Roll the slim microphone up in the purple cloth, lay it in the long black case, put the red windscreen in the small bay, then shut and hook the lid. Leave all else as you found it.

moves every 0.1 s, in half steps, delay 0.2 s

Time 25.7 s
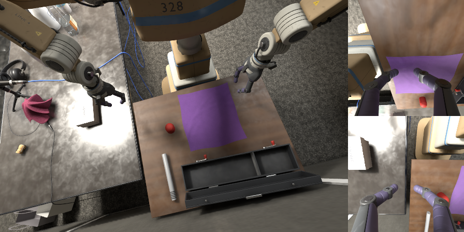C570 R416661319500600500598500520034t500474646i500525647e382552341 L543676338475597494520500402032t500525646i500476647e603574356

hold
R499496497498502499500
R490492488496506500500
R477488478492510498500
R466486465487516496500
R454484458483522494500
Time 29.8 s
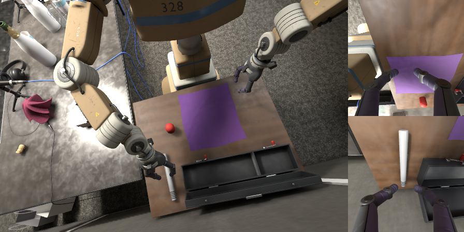C570 R465676248523587457596486523034t500474646i500525647e413604317 L543676338475597494520500402032t500525646i500476647e603574356

R500522504
R500546504
R500552504
R500548504497502501500
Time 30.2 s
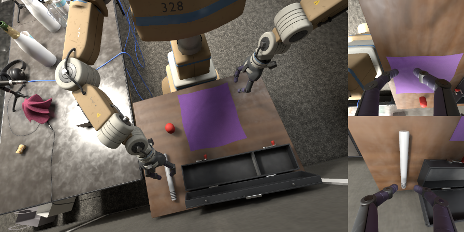C570 R465680248523588458596486523034t500474646i500525647e414605318 L543676338475597494520500402032t500525646i500476647e603574356

R502542505
R500534504
R498528504500500500500
R500526504
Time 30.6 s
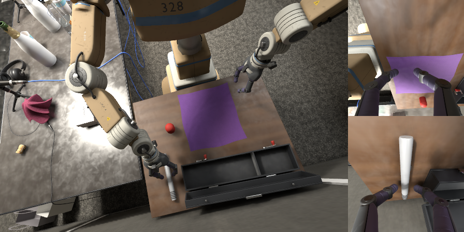C570 R466691248522587457597486522034t500474646i500525647e416611319 L543676338475597494520500402032t500525646i500476647e603574356

R501514503
hold
Rt500511500i500488500
hold
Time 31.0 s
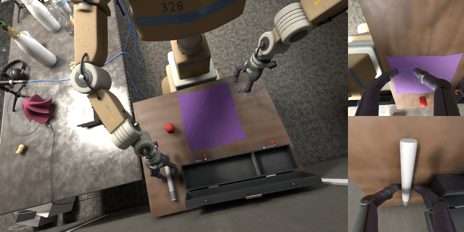C570 R465695248522587456597487522033t500475646i500525647e419613320 L543675338475597494520500402032t500525646i500476647e603574356

Rt500511500i500488500
Rt500500499i500496498
Rt500508496i500484492
Rt500517491i500472484
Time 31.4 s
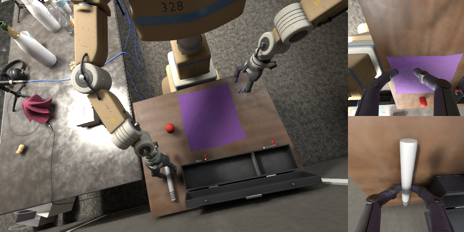C570 R465695248522587456597487522017t500484646i500517648e419613320 L543676338475597494520500402032t500525646i500476647e603574356

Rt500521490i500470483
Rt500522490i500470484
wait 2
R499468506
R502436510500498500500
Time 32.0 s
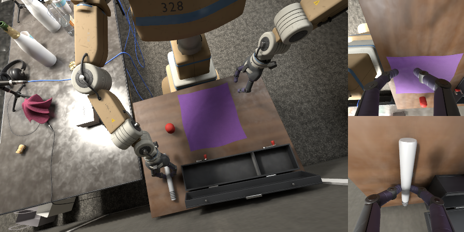C570 R466695248522587457597487522014t500484645i500515645e419613320 L543676338475597494520500402032t500525646i500476647e603574356

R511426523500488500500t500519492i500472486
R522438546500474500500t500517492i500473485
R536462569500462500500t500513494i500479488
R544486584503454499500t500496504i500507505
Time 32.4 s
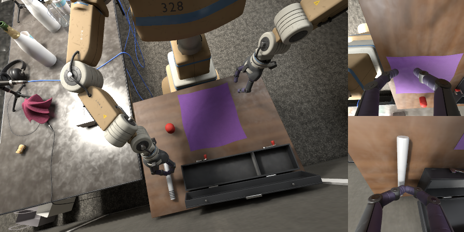C570 R467684251525587458595487529000t500493642i500504641e414609319 L543676338475597494520500402032t500525646i500476647e603574356

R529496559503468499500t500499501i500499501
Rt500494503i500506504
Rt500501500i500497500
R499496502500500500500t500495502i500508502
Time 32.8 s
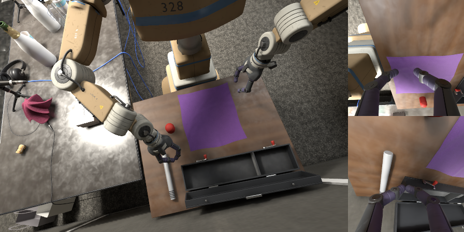C570 R474681264534587466585486551000t500491644i500506644e407608320 L543676338475597494520500402032t500525646i500476647e603574356

R495498493498506504500t500486501i500518501
R486502478497516505500t500485501
R482504469496520507500
R481504466496520509500
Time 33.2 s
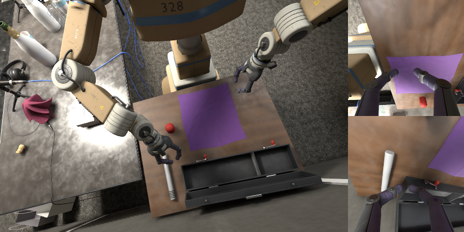C570 R473681262532588464587488548020t500480646i500517646e408608320 L543676338475597494520500402032t500525646i500476647e603574356

R481504466496520509500
R481504466496522509500
R480504468496522509500
R482506469496520509500
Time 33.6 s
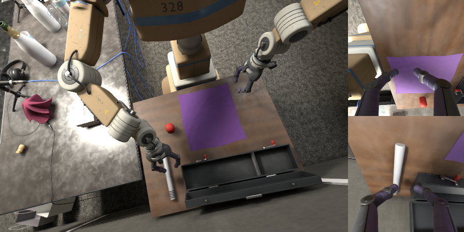C570 R469683254521588458594494534034t500474646i500525646e413607318 L543676338475597494520500402032t500525646i500476647e603574356

R486502478496514507500
R495498493
hold
hold
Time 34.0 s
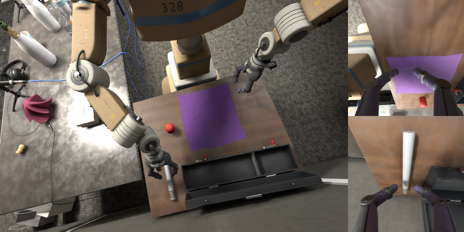C570 R465685248510588454597500522034t500474646i500525646e420607317 L543676338475597494520500402032t500525646i500476647e603574356

R498518504500502500500
R498538504
R500538504
R500530504
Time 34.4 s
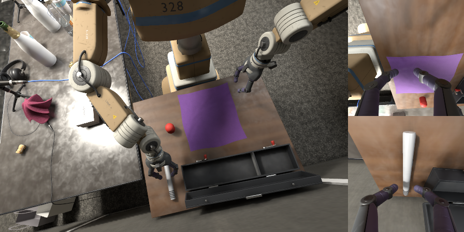C570 R465688248510588454598500521034t500474646i500525646e421608318 L543676338475597494520500402032t500525646i500476647e603574356

R498526504
R500522504
R500510504
hold
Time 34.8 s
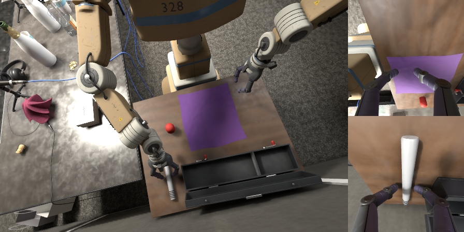C570 R465695248510588454598500521034t500474646i500525646e424612319 L543676338475597494520500402032t500525646i500476647e603574356

Rt500512500i500489500
hold
Rt500512500i500489500
R501502503501500498500t500504498i500494498
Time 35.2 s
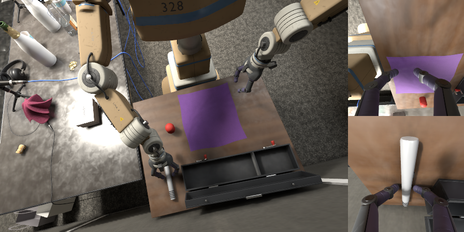C570 R465696248510588454598500521025t500479646i500521646e424613319 L543676338475597494520500402032t500525646i500476647e603574356

Rt500512494i500482492
Rt500520489i500471484
Rt500522489i500470483
Rt500522490i500469484
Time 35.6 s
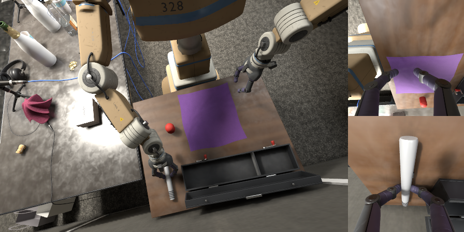C570 R465696247510588454598500521016t500484645i500516646e425613319 L543676338475597494520500402032t500525646i500476647e603574356

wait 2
R501486507
R501470507
R499446502
R501434507500498500500t500515494i500476489
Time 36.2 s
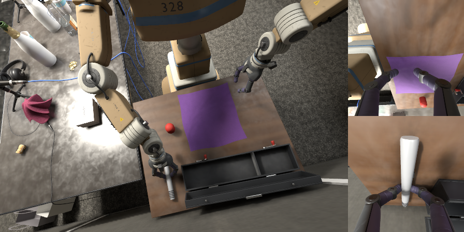C570 R465696248510588454598500521014t500485645i500516646e424613319 L543676338475597494520500402032t500525646i500476647e603574356

R511434528500486500500t500516493i500475488
R524446552500472500500t500519491i500472485
R536470571500460500500t500522489i500469483
R545490586500452500500t500521490e469498505
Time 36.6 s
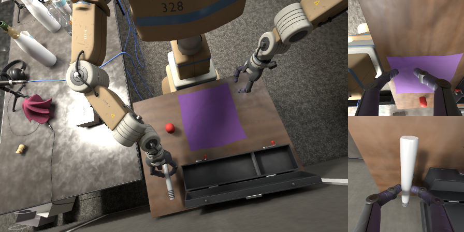C570 R467683250512588454597500526015t500484645i500516646e418608318 L543676338475597494520500402032t500525646i500476647e603574356

R548498593502450501500e478500505
R550498593503448499500e485502504
R550500593503446499500
R547500590500448500500
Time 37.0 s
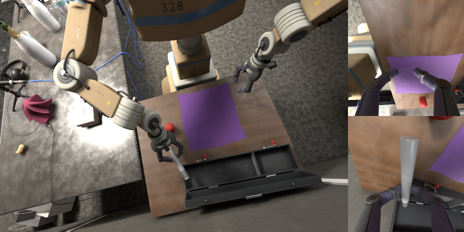C570 R476680267526588460583501556014t500485645i500516646e410607319 L543675338475597494520500402032t500525646i500476647e603574356

R550498593500448500500
R550498593503448499500
R550498593503446499500
R550498589500448500500
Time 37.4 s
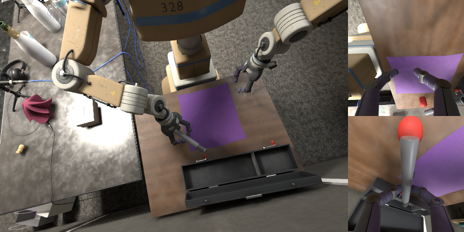C570 R487680287539588473555501583014t500485645i500516646e408608320 L543676338475597494520500402032t500525646i500476647e603574356

R550498589500448500500
R549498591500448500500
R550498589500450500500
R547504585502452501500
